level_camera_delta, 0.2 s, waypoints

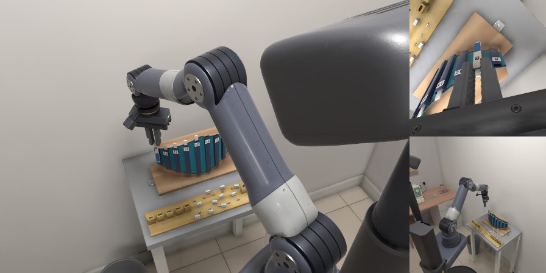R -186 753 789, 1 100 1, -98 0 22, 10. Base. Camera 976, -3 68 73, 100 4 0

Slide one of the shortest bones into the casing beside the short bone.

R490485551500532500490 B500500500
